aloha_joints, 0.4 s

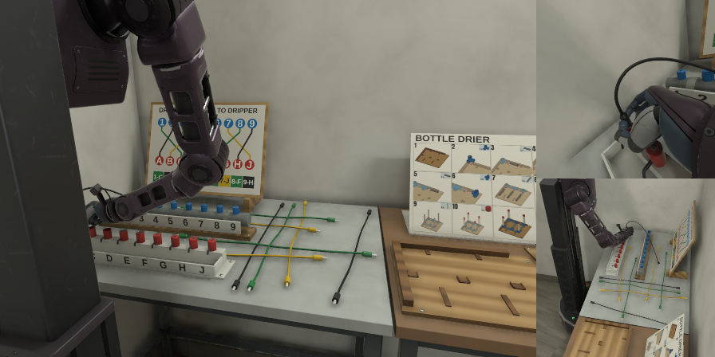R joints 30 4 -96 67 35 7 69, 274 257 73, -45 77 -45, 85 53 6, 1, tips 16 30 90, 16 49 91, 5 37 53, -8 36 47, -18 35 43. Torso joints 830. Base. Camera -416 -448 420, 93 24 -27, 24 -97 -1
[0.525, 0.066, -1.671, 1.175, 0.603, 0.115, 1.198, 0.01, 0.016, 0.030, 0.090, 0.016, 0.049, 0.091, 0.005, 0.037, 0.053, -0.008, 0.036, 0.047, -0.018, 0.035, 0.043, 0.830, 0.000, 0.000, 0.000]

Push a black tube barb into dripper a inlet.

[0.528, 0.053, -1.697, 1.128, 0.606, 0.147, 1.209, 0.00, 0.018, 0.048, 0.079, 0.020, 0.030, 0.077, 0.005, 0.037, 0.053, -0.008, 0.036, 0.047, -0.018, 0.035, 0.043, 0.830, 0.000, 0.000, 0.000]
